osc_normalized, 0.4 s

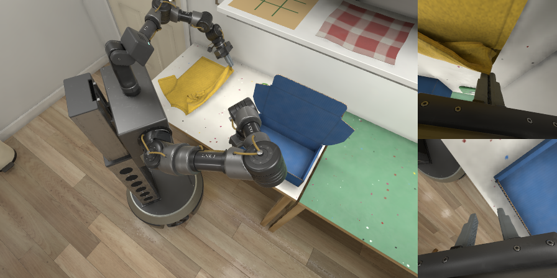R 401 -270 137, 0 0 -100, 98 17 0, 37. L 637 300 69, 32 -55 -77, 87 50 0, 2. Base. Camera 84 -675 1060, 19 47 -86, 92 -40 -1

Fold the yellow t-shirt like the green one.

[0.000, 0.000, 0.000, 0.000, 0.000, 0.000, 0.32, -0.036, 0.094, -0.039, -0.227, -0.118, 0.001, 0.98, 0.000, 0.000, 0.000]
